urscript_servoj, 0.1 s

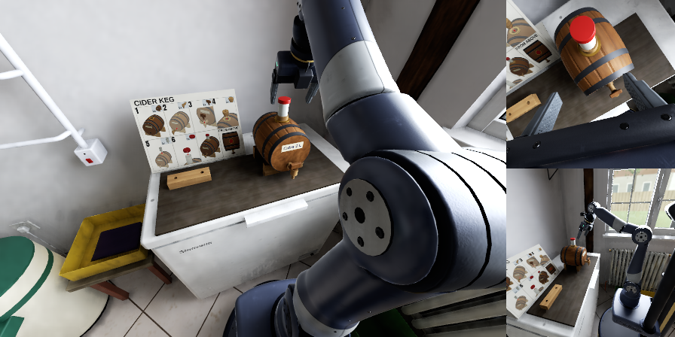R joints 6 7 53 0 91 0, 485 -46 334, 47 -5 -88, -11 -99 0, 91. Torso joints 322. Base. Head -10 42. Camera 23 139 505, 73 -12 -67, -17 -99 0
servoj([0.1095, 0.1234, 0.9326, -0.0004, 1.5939, -0.0009])
rq_move(45)
set_torso([0.322])
set_base([0.000, 0.000, 0.0000])
set_head([-0.1666, 0.7315])

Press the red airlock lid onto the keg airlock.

halt
